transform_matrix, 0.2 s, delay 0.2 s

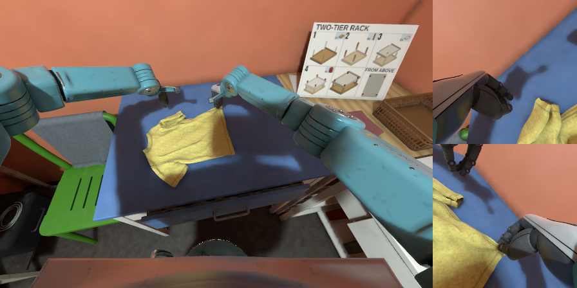R 698 -7 820, 5 2 -100, 93 36 5, 0, tips 16 46 122, 22 54 125, 4 52 123. L 692 220 840, 6 1 -100, -97 -25 -6, 5, tips 12 -38 123, 24 -57 127, 3 -59 127. Base. Head 0 55. Camera 165 0 1289, 57 0 -82, 0 -100 0
right matrix: -0.363 0.931 0.047 0.698 0.932 0.362 0.018 -0.007 -0.001 0.050 -0.999 0.820; gripper: 0.000; thumb: 0.016 0.046 0.122; index: 0.022 0.054 0.125; middle: 0.004 0.052 0.123
left matrix: 0.245 -0.967 0.064 0.692 -0.969 -0.245 0.008 0.220 0.008 -0.064 -0.998 0.840; gripper: 0.005; thumb: 0.012 -0.038 0.123; index: 0.024 -0.057 0.127; middle: 0.003 -0.059 0.127
base: 0.000 0.000 0.000
head: -0.001 0.960

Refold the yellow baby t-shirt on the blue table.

right matrix: -0.362 0.931 0.047 0.698 0.932 0.361 0.018 -0.007 0.000 0.051 -0.999 0.820; thumb: 0.019 0.071 0.108; index: 0.019 0.033 0.115; middle: 0.004 0.046 0.120
left matrix: 0.384 -0.912 -0.141 0.671 -0.923 -0.380 -0.058 0.193 -0.001 0.152 -0.988 0.835; gripper: 0.035; thumb: 0.013 -0.022 0.124; index: 0.022 -0.071 0.126; middle: 0.003 -0.072 0.126
